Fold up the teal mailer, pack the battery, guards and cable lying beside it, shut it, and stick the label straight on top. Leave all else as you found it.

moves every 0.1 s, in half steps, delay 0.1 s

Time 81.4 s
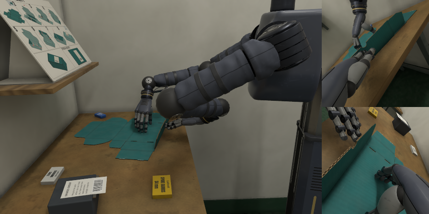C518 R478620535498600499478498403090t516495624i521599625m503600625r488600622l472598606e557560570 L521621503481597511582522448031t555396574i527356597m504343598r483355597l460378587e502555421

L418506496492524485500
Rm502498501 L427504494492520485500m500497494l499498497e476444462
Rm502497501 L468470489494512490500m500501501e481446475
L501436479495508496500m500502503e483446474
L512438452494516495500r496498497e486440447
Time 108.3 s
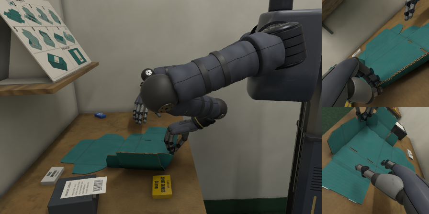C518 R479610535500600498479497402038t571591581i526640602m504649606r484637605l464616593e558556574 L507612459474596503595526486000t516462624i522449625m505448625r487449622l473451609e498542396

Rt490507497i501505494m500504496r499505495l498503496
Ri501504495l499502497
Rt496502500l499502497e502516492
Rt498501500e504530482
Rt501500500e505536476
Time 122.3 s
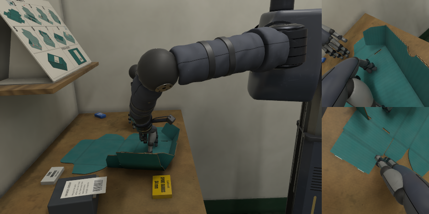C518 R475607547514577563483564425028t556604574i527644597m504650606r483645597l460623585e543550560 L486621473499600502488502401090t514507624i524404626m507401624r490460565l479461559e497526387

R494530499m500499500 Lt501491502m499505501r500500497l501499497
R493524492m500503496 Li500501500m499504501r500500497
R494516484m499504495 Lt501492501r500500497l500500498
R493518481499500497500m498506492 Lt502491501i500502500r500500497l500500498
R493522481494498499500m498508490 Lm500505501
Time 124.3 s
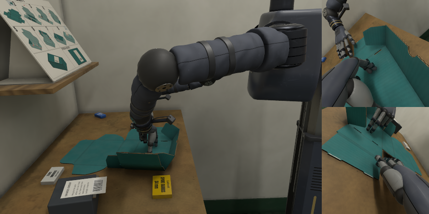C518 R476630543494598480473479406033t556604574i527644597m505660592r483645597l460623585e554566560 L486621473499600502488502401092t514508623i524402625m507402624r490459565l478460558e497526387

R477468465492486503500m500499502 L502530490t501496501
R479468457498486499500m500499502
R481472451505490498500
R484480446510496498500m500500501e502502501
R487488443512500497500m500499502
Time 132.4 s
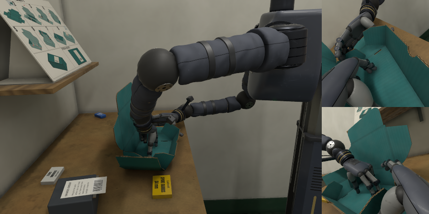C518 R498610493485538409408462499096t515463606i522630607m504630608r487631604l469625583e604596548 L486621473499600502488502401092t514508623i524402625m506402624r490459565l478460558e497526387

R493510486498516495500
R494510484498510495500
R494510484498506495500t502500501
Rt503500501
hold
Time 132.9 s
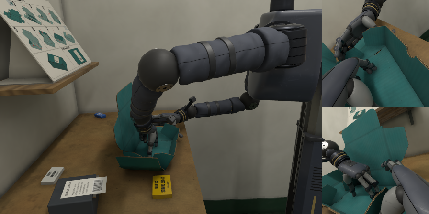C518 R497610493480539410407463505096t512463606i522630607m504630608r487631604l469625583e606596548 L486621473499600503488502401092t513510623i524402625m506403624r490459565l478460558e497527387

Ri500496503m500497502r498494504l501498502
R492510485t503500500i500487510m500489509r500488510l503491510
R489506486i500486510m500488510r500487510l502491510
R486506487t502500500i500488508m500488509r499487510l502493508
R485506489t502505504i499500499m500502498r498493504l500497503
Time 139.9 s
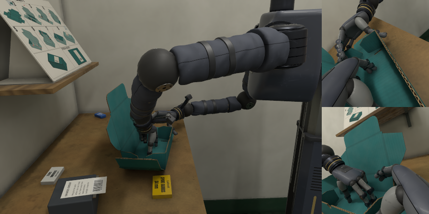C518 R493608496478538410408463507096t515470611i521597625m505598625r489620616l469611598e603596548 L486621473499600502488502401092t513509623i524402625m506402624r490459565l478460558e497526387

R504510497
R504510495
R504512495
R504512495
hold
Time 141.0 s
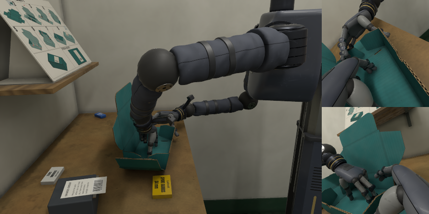C518 R495608495478538410407463506096t508472615i521597625m505598625r489620616l469611598e605596548 L486621473499600502488502401092t513509623i524402625m506402624r490459565l478460558e497526387

Rt490504500
Rt486506500
Rt489506500
Rt495505501
Rt500505502r496496502
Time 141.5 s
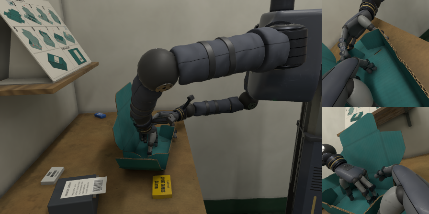C518 R495608495478538410407463507096t496477615i521597625m505598625r489620616l469611598e605596548 L486621473499600502488502401092t513509623i524402625m506402624r490459565l478460558e497526387

Rt502504502r495497502
Rt503503502r495498501
hold
hold
hold
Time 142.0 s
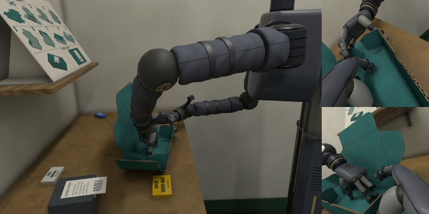C518 R495609495478538410407463507096t499478616i521597625m505598625r488622615l469611598e605596548 L486621473499600502488502401092t513509623i524402625m506402624r490459565l478460558e497526387

hold
R491506500
R489506499
R489506499
hold
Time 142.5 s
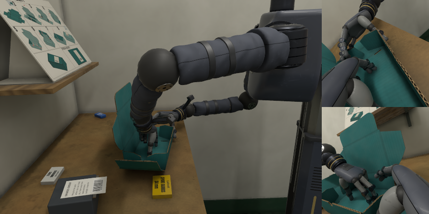C518 R495608495478538410408463507096t499478616i521597625m505598625r488622615l469611598e605596548 L486621473499600502488502401092t513509623i524402625m506402624r490459565l478460558e497526387

hold
L502506490
L502478490
L499444497
L499422502t501500500m501500500r500501501l500500501e502448481
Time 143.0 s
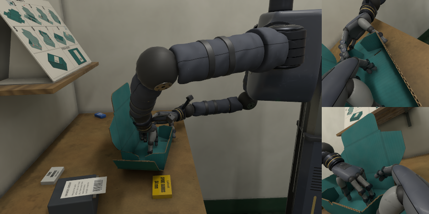C518 R494608495478538410407463507096t501478616i521597625m505598625r489623614l469611598e604596548 L486615472500600502488502401088t515505624i524402625m506402625r490459565l478460558e498523384

L502446501e503464488
Lr500500501e502488496
Rt498503501
Rt497504501l499504497
hold
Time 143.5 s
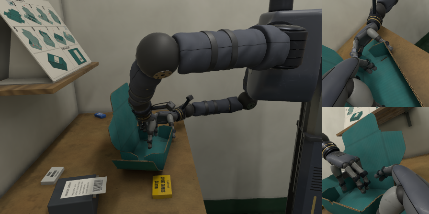C518 R494608495478538410407463507096t501479617i521597625m505598625r488623614l469612597e604596548 L487608472500600503488503401088t515505624i524402625m507402625r490460566l478460559e498518383

Ll501501501
Rl500499501 L497502501
Rl501497502
hold
hold
L497478492500502500500t500491500i500509500m500508500
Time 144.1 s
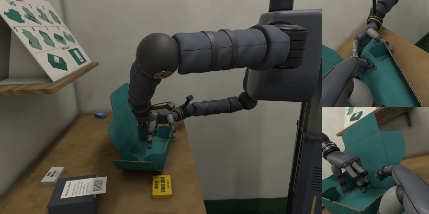C518 R494608495478538410407463507096t500479617i521597625m505598625r488623614l469612597e605596548 L487608472500600503488503401088t515505624i524402625m507402625r490459566l479461560e498518383

L494452484503502499500t500487500i500512500m500512500
L494442480503502499500t500488500i500512500m500512500
L496446476503504499500t500493500i500505500e518476462
Re498498504 L494456466503502499500t500492500i500504500m500504499l500500499
L491468454505502498500t500498500i500503500m500503500
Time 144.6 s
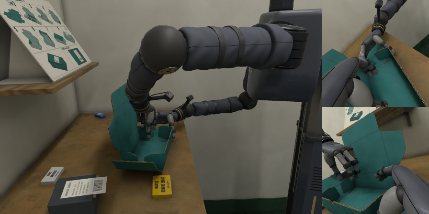C518 R494608495478538410407463507096t500479617i521597625m505598625r488623614l469612597e604596548 L486595467500600505486505401061t515491624i524415625m507415625r490459566l479461560e503513373

L490474447505502498500t500497500
L487476443505502498500t501486498i500508499m500508499r500500498l500499498
L489488439505500498500t500496500i500502500m500502500r499500500l500499500e537504451
Re497500501 L488498437505500498500t500487499i500508500m500507499r500500498l500500499
L486502436505500498500t499507501i500498501m500498501r500500501l500500501
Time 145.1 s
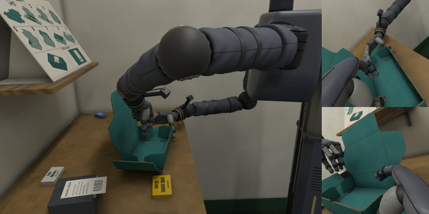C518 R494609495478538410407463507096t500479617i521597625m505598625r489623614l469612597e604596549 L484589451501599510485510402045t516481624i524421625m507421625r490459565l479460558e513515358

L485504433504500500500i500498500
L488506432505500498500
L489504435505500498500
L486504436505500498500
L486504436505500498500
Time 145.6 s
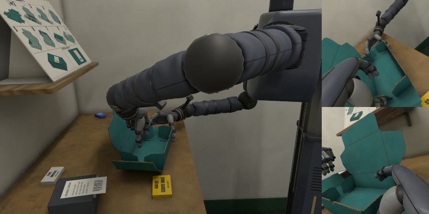C518 R494608495478538410407463507096t500479617i521597625m505598625r488623614l469612597e604596549 L480590433502599516485516402052t515486625i524420625m507420626r490459566l479461559e523519348

L487504434505500498500
L487504434504500500500
L487504434504500500500
L487504434505500498500
L488506437505500498500
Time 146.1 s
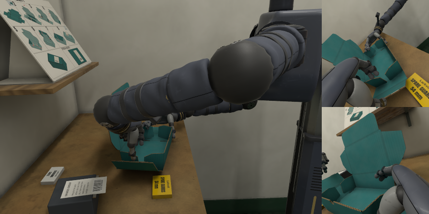C518 R494608495478538410407463507096t500479617i521597625m505598625r488623614l469612597e604596549 L477590415503598521485522403052t515487625i524420625m507420626r490459566l479461559e531521342

L487508439505500498500e508496493
L487510439505500498500
L486512440507500499500
L492540456514500498500
L494568480520500496500
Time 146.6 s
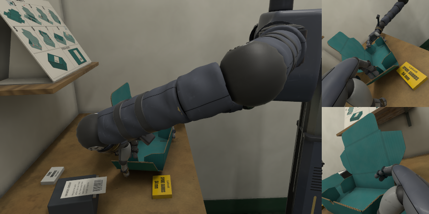C518 R494608495478538410407463507096t499480617i521597625m505598625r488623614l469612597e604596548 L474595397504595531486531406052t515487625i524420625m507420626r490459566l479461559e532523341

L496578498520500496500e471546524
L499574511519500498500e481562522
L505542527512500497500e497550512
L509498542e508522497
L507468550497500501500e517498488
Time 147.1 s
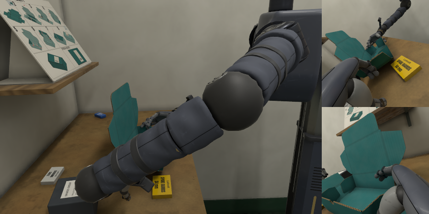C518 R494608495478538410407463507096t500480617i521597625m505598625r488623614l469612597e604596549 L475608401507590544487544411052t515487625i524420625m507420626r490459566l479461559e529534345

L507458550495500502500
L507458550491500500500
L506462552488500501500
L507472559488500501500
L509482564488500501500
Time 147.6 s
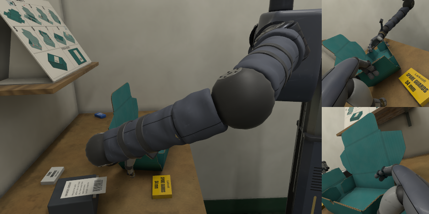C518 R494608495478538410407463507096t499480617i521597625m505598625r488623614l469612597e604596548 L478597417506593535486536408052t515487625i524420625m507420626r490459566l479461559e530530343

L510492567488500503500
L510496567488500503500
L508498548493500501500
L501498521
L498500504500500500500m499499499
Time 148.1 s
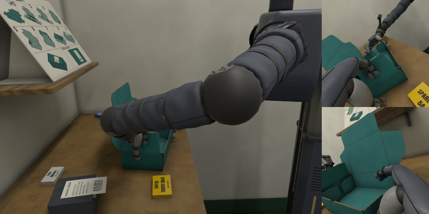C518 R494608495478538410407463507096t499480617i521597625m505598625r488623614l469612597e604596548 L480596430504596527486528405052t515487625i524420625m507420626r490459566l479461559e527530346

hold
L498502499
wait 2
L498502499m500500501
hold
Lm501500501
hold
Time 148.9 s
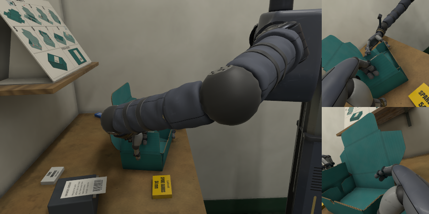C518 R494608495478538410407463507096t499480617i521597625m505598625r488623614l469612597e604596548 L480596430504596528486528405052t515487625i524420625m506420626r490459566l479461559e527530346

hold
L503500530493500501500
L507502559484500501500e469492523
L508510571477500502500e458488533
L508520566471500504500m500499499e451490543
L507534554471500506500
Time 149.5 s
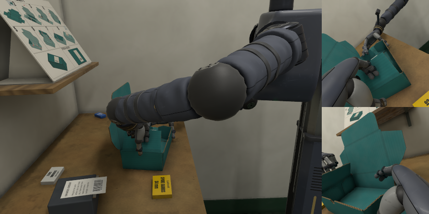C518 R494608495478538410407463507096t499480617i521597625m505598625r488623614l469612597e604596549 L481598441503599514485515402051t515487625i523422625m507421625r490459566l479461559e518529353

L506548543473500505500i500497501
L503560526i501496501
L501562512
L499542502i500497500m500500501
L498516499i500499500
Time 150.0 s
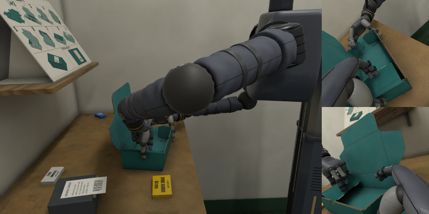C518 R494608495478538410407463507096t499480617i521597625m505598625r488623614l469612597e604596549 L483611448500600500485500401053t515487625i524419626m507419624r490459566l479461559e511533362

L498504499m499501501
Lt500499500
Rt498503500l500499501 Lt501494499i500502499m500503499r500500499
Rt495505500 L498504499t501492499i499503499r500500498l500500498
Rt495506500 L497510501
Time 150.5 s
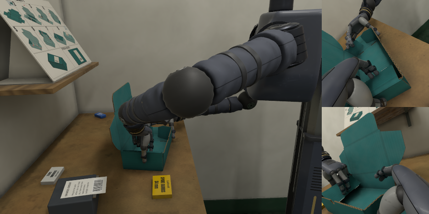C518 R494608495478538410407463507096t498481617i521597625m505598625r488623614l469612597e604596549 L483612448500600500485500401051t515485624i524419625m506419625r490459565l479461559e512533361

Rl501497503 L496514503t500493499i500503500m500505499r500500498
Rt498504501l501496503 L497512501t500492499i500504500m500505500l501500499
L496510498t500490499i500504500m499505500r500500498l501500499
L497508496t500489499i500504500m499505500l500500499
L496506494t501488499i500504500m500506499r500499498l500500499
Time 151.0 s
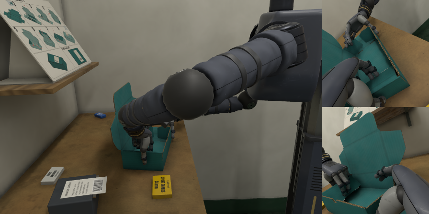C518 R494608495478538410407463507096t497483617i521597625m505598625r488622615l469610599e604596549 L482614447500600500485500401043t515481624i523423625m506423625r490460562l479460557e512534362

L496504494t501487498i500505499m500507499l500499499
L498504495t501487498i499506499m500507499
L497502496t500487498i499507499m500507499l500500499
L497502496t500487497i499507499m500508498r499500499l500500499
L497502496t501486497i500507499m500508498
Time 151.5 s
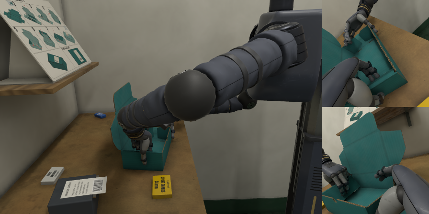C518 R494608495478538410407463507096t497483617i521597625m505598625r488622615l469609599e604596549 L482614445500600500485500401028t515473623i523430624m506430624r490459561l478460555e512534361

L497502496503500499500t501485496i500507499m500508498r500500499
L497500496505500498500t501485497i500507499l500500499
L498498495507500499500t501484496i500507499m499507499r500499499
L498498495512500499500t501483495i499507499m499507499
L497496496514500498500t501482494i499509498m500508498r500500499l501499499e512506488
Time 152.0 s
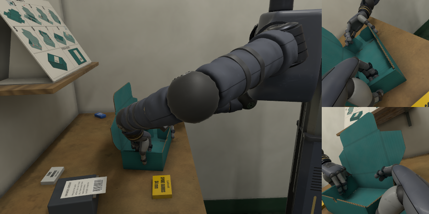C518 R494608495478538410407463507096t497483617i521597625m505598625r488622615l469609599e604596549 L482614444500600505485505401018t515468623i523435624m506435624r490458559l478460554e515535358

L498498495515500496500t501481493i499510497m500510496r500500499
L498496495512500497500t501480493i499511497m500511496
L498498495510498498500t501478492i499511497m499511496r500500499l500500499
L496498494510498498500t502477491i499512496m499512495
L499498493510500498500t502476491i498513496m499513495r500500499
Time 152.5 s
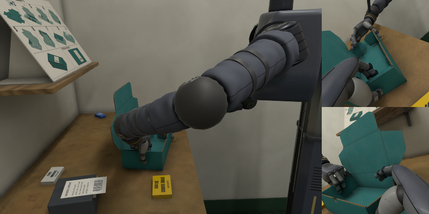C518 R494608495478538410407463507096t497483617i521597625m505598625r488622615l469609599e604596549 L482613443502599516486516402016t515466623i524436625m506435625r490457558l479459553e518537356

L498496495510500498500t502476490i498514495m500515494r500500498
Lt502475490i498515495l500499499
Lt503473489i498517494m499517492
hold
hold
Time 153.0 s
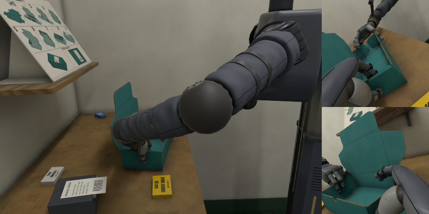C518 R494608495478538410407463507096t497483618i521597625m505598625r488622615l469609599e604596549 L481613443502598521485521403015t515466623i524436625m506436625r490457557l478458551e519538355

L498500495504500497500
L499500493507500499500
hold
Rl500504497
Rl499506495 L497498496
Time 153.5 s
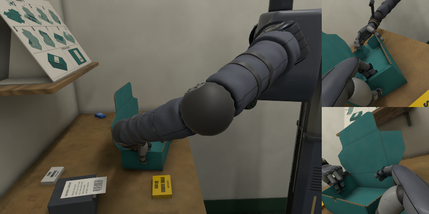C518 R494608495478538410407463507096t497484618i521597625m505598625r488622615l469609599e604596548 L482613442503597523485523404014t515465623i523436625m505436625r490457557l478458551e520539354

Rl500507494
Rl500502498
Rl500499501 L499498497504498497500
L499498497508498497500
L500498496508500497500
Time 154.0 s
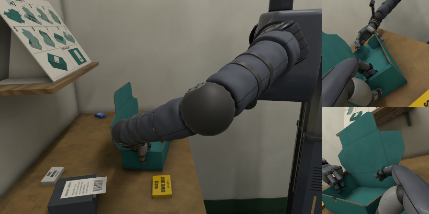C518 R494608495478538410407463507096t497484618i521597625m505598625r488623614l469613596e604596548 L481612442503597525486525404014t515465623i523436625m505436625r490457557l478458551e520539354

hold
hold
hold
L498498499505500498500t502474489r500500499
L498496499507500499500
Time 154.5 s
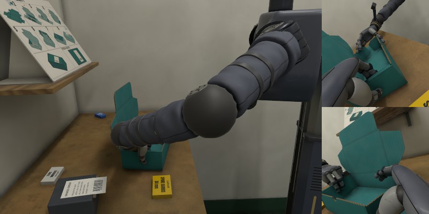C518 R494608495478538410407463507096t497484618i521597625m505598625r488623614l469613597e604596548 L482612442504596527485527405014t515465623i523436625m505436625r490457557l478458551e521540354

L498498499507498499500
hold
hold
L500498500505500498500
L499496497508500497500
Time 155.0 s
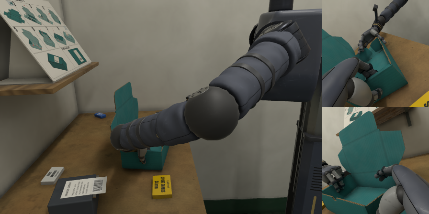C518 R494608495478538410407463507096t497484618i521597625m505598625r488623614l469613597e604596549 L481612442504595531486531406014t514465623i523437625m505436625r490457557l478458551e521541353

hold
hold
L501498498507500499500
L501498498510500498500
hold
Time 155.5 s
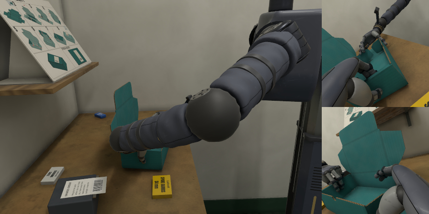C518 R494608495478538410407463507096t497484618i521597625m505598625r488623614l469613597e604596549 L481611442505593536486536408014t514465623i523437625m505437625r490457557l478458551e522542353

L498498499
L498498499503500499500
hold
hold
L500498500505500498500
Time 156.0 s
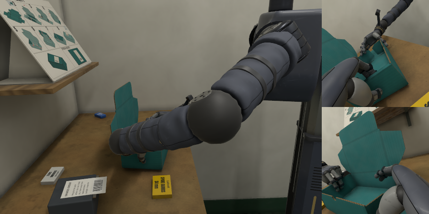C518 R494608495478538410407463507096t497484618i521597625m505598625r488623614l469613597e604596549 L481611442505593536486537408013t514465623i523437625m505437625r490457557l478458551e522542353

L501496498510500498500
hold
hold
hold
hold
L499500497
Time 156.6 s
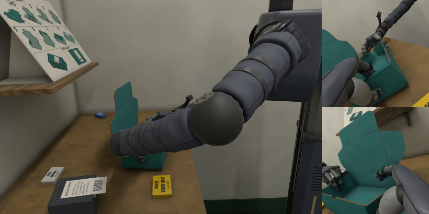C518 R494608495478538410407463507096t497484618i521597625m505598625r488623614l469613597e604596549 L481611442505592539486540409013t514465623i523438625m505438625r490457557l478458551e523543353

hold
hold
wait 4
Lt503475490
hold
hold
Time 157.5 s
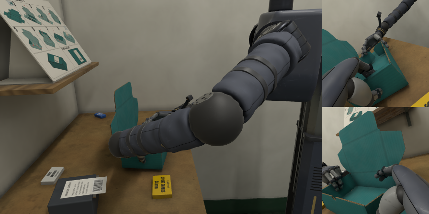C518 R494608495478538410407463507096t497484618i521597625m505598625r488623614l469613597e604596549 L481611442505592540486540409013t514465623i523438625m505438625r490457557l478458551e523543353

hold
hold
hold
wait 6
L502502501493498505500t501482494i498512496m501512494l500500499e497486496
L503504504484496515500t501487496i498510496m501510495
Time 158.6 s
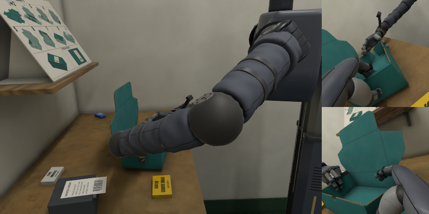C518 R494608495478538410407463507096t497484618i521597625m505598625r488623614l469613597e604596549 L481611442504592539486539409012t514465623i523438625m505438625r490457557l478458551e523542352

L503504504482496520500t500490497i499508497m501508496
L503506504481496522500t500491498i499507498m500506497
Rt497503500l500499501 L503506504479496521500t500492497i500505498
Rt496505499 L503506504479496521500t500492498m500504498
Rt495506499 L503506504481498522500t500492498i500503499m500503499
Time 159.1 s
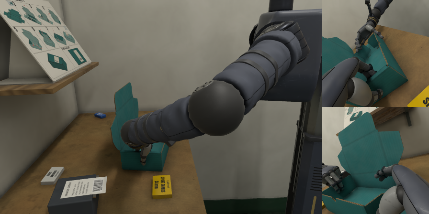C518 R494608495478538410407463507096t495485617i521597625m505598625r488622615l469612597e604596549 L481613442485597520484518403013t514467624i523439624m507439624r490457556l478458550e522535351

Rt497505500 L503506504481498522500t500492498m500502499
Rt499503500r496497502l500500499 L503508504479496521500t500493498i500502500
Rt501502501l499502499 L503508504480496519500e483482512
L501508503488498512500m500501500e487486509
Lt501493498e493494505
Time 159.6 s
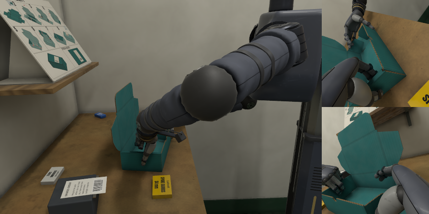C518 R494608495479538410407463506095t493487617i521597625m505598625r488623615l468613596e604596549 L482614442466594502486497401014t514468624i523439624m507439624r490457556l478458550e518530353

hold
hold
L498502499t501490497i499504499m499502499l501500501
L497500496t502480493i499508498m499506498r500500501l501501502
L497500496503500499500t504470487i498513495m499511495
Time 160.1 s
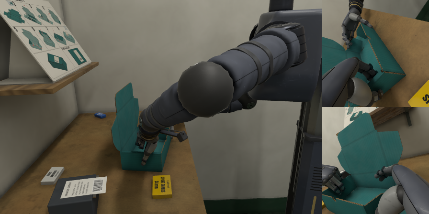C518 R494609495478538410407463506095t494487617i521597625m505598625r488623615l468614596e604596549 L482614442466594502486497401014t514467624i523438624m506439624r490457556l478458551e518529353

L497500496507500499500i498514495l501500500
L500502496512500497500t504471487i498515494m499513494r500500499l500499499
L500502496517500497500t504472488m499512495
L498502495519500498500
L497502496521500499500i498512496m500511496
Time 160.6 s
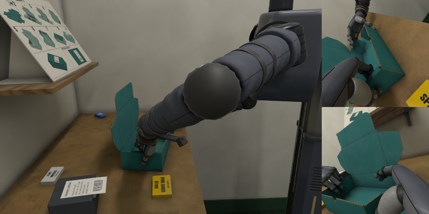C518 R494608495478538410407463506095t493487617i521597625m505598625r488623615l468614596e604596549 L482614441468594514486510402004t514461622i523443623m506442623r490457556l478458551e522530350

Rl501498502 L497504496523500498500
L497504496523500498500
L499504497520500496500i498512495m499512494
L499506497520500496500
L498506499519500498500
